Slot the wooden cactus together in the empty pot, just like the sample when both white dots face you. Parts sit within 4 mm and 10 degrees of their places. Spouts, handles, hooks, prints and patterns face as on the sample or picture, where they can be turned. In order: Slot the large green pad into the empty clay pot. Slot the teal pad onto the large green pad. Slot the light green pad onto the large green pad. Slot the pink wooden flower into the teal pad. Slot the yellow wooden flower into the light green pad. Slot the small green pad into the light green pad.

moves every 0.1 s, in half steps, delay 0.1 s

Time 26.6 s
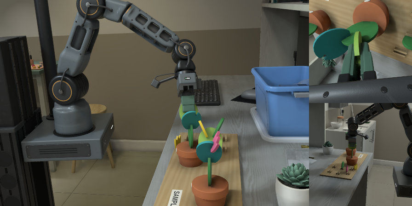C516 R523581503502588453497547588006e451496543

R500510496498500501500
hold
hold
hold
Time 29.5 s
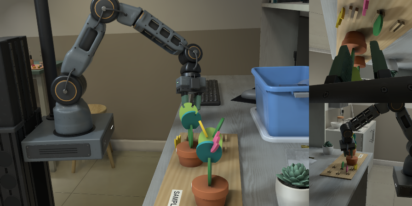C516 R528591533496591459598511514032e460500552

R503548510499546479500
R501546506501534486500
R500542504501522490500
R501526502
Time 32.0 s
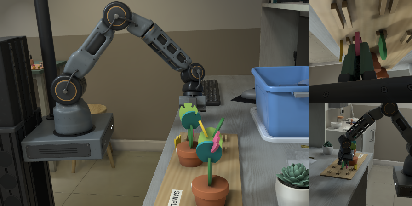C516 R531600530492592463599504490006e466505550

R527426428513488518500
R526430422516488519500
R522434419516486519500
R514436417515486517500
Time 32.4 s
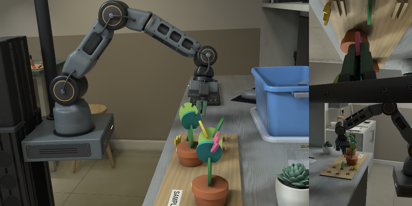C516 R536585514483594472598518500006e468506542

R507436414516486516500
R498440410516486516500
R492442409516486516500
R485446413515486514500
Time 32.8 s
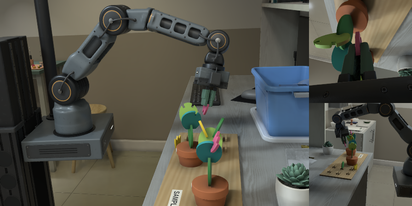C516 R536571496475595481595528513006e470511533

R480454416514488512500
R481470432510492508500
R484486454505496504500
R491494477
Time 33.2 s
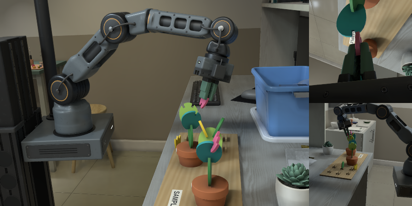C516 R532564482470595487592532521006e471515525

hold
hold
R500502500
hold
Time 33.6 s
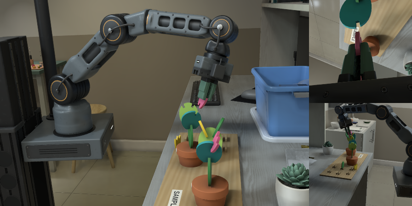C516 R532564480470594487592532521006e471515524

R497508502
R494516506
R492520507
R492518507
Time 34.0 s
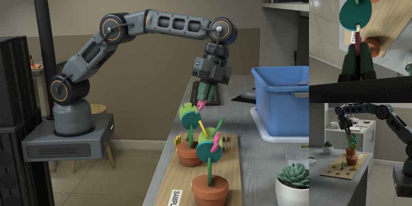C516 R531567481470594487592533521006e470514525

R493516504
R493514504
R495512503
R496512505
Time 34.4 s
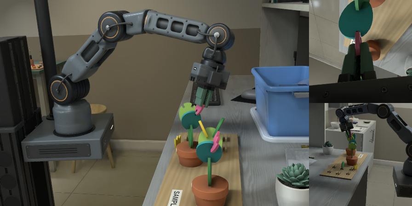C516 R529570482470594487592532521006e469513526

R498510504501500502500
hold
R500502500
hold
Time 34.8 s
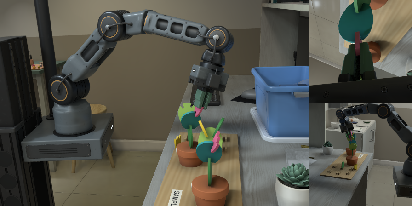C516 R529571482469594487592533522006e469513526

hold
R498504504497498499500
R496508505496496498500
R492508507501500497500
R491508508506506499500
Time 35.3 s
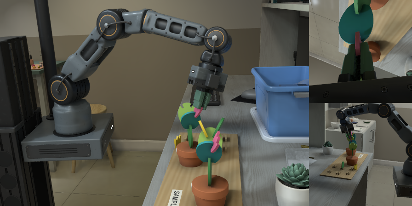C516 R528571483471595486592532522006e468511527

R490510511512508500500
R492510510514508501500
R492506507512508500500
R494504506
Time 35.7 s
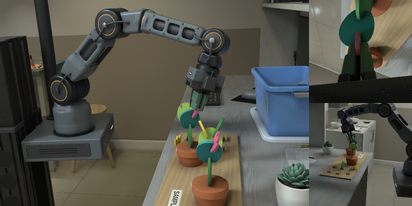C516 R526573485470595495593530519006e468511525

hold
R499502503502500499500
hold
hold
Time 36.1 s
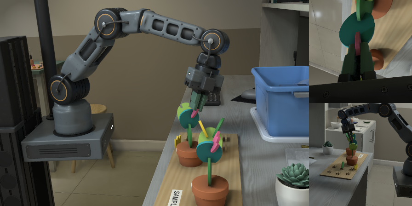C516 R526573485471596496594530519006e467511525

hold
R504506495507500503500
R509506488510500506510
R508506486510500506507
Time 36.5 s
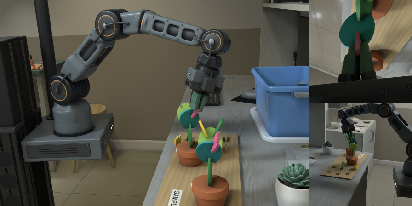C516 R527573484469595499593531520006e469514524

R504504491508500502512
hold
R502500499
hold
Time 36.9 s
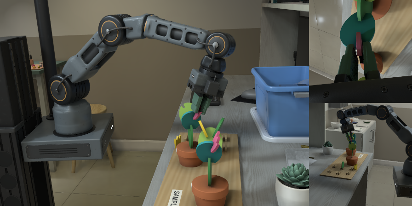C516 R527574483468595503593531521018e471516522

R502496499500500500503
R508480490
R516464484500500500511
R516458492498502501500
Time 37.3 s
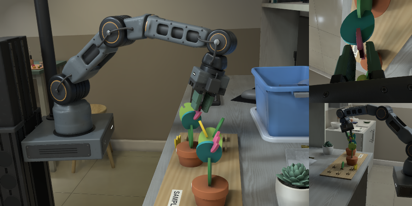C516 R529570481468595503593531521029e472518521

R512462512497504499500
R502472550494514494500
R494482583491524489500
R484496603491530485500
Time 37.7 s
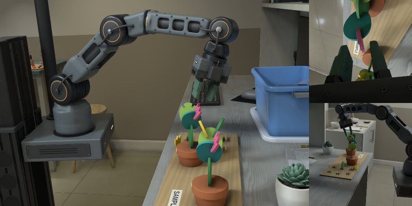C516 R530563493473596502596527508032e469512526

R481514605491534485500
R478532599492534486500
R476546593494534485500
R474560585495536484500
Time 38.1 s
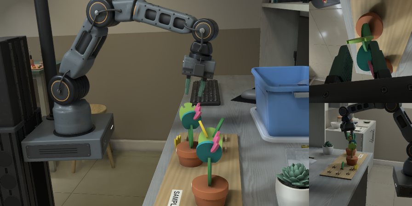C516 R526570511483599501597517485032e457500538

R472572575495536484500
R470584560495536484500
R470592543495534484500
R469596523498530485500
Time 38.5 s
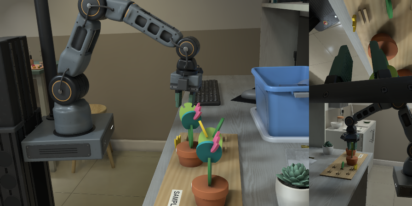C516 R519587524495600500591505460032e451496543

R473594505500524488500
R477574493499514494500
R484550489499506498500
R492524491
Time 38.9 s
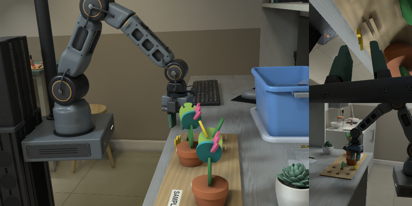C516 R514603524500600500586500449032e454497541

hold
hold
hold
R500500500
R500504500
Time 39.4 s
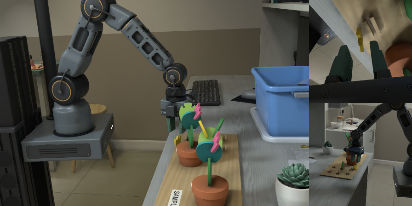C516 R514604524500600500586500449032e454498541

R500520500
R500536500500500500488
R500542500
R498536501500500500468
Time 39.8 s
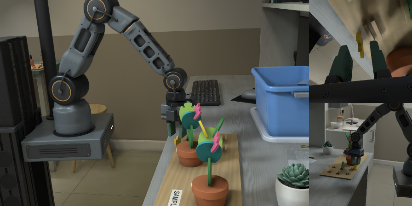C516 R514611524500600500586500449024e458500540

R498520501
R500506500
hold
R500500500
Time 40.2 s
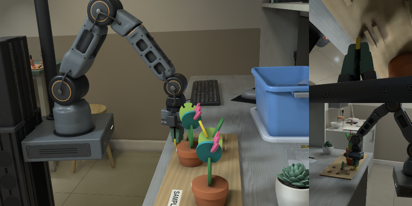C516 R514613524500600500586500449006e460501539

hold
R500496500
R500478500
R500454500499496498500
R501430497495486491500
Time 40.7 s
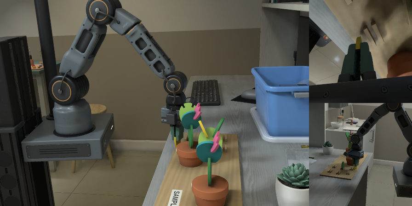C516 R514606524502600499587498451005e456499540

R501416495490472483500
R498408489482464478500
R496408486479460477500
R494410482478460478500
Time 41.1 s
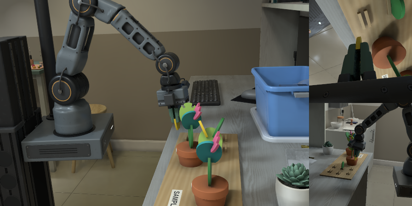C516 R514589522517598490594481473005e440491545

R494412478474460480500
R492412475472462480500
R492414470472462480500
R490426464475466485500
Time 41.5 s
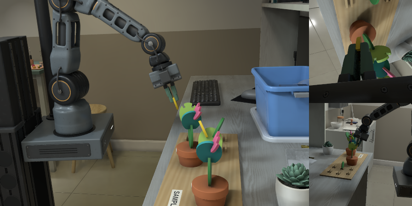C516 R512571517536591479593465506005e422488550

R495444461477474488500
R505476465483484491500
R511504475491492496500
R510512485497496499500
